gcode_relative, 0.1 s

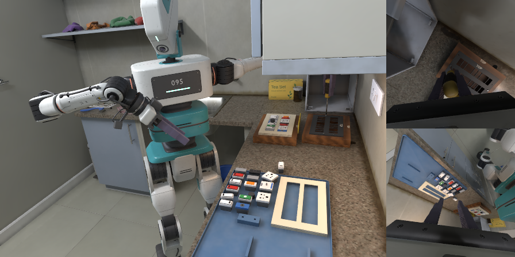R 421 -60 284, 0 67 -74, -100 0 0, 46. L 33 833 176, 0 1 -100, 100 2 0, 29. Base. Camera 1238 -209 666, -90 21 -39, 27 96 -11

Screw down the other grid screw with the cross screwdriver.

T2 G91 G1 X0.0 Y0.0 Z0.0 A0.0 B0.0 C0.0 S0.1
